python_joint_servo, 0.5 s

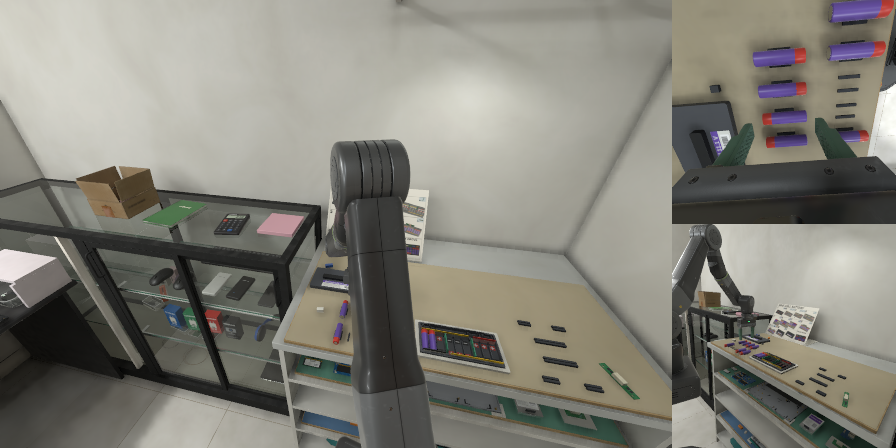R joints -32 42 90 0 48 112, 506 203 916, 0 0 -100, -98 -18 0, 77. Torso joints 486. Base. Camera -84 36 1552, 80 33 -50, 38 -93 0
arm.servo_j([-0.559, 0.734, 1.571, 0.002, 0.840, 1.948])
arm.gripper.move(0.077)
torso.move(0.486)
base.move(0.000, 0.000, 0.000)

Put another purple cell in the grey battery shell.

arm.servo_j([-0.559, 0.737, 1.573, 0.006, 0.831, 1.945])
base.move(0.000, 0.000, 0.001)
